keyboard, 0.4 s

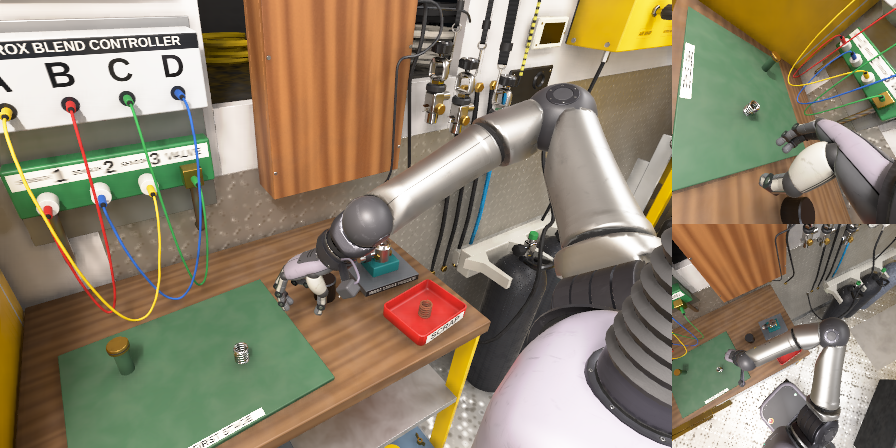R -42 466 475, 2 100 0, -95 1 30, 40, tips 12 13 105, 20 66 106, 5 65 105, -8 34 55. Base. Camera 553, 1 54 84, 100 -3 0

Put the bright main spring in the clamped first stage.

> a70 f10 s31 e5 x1
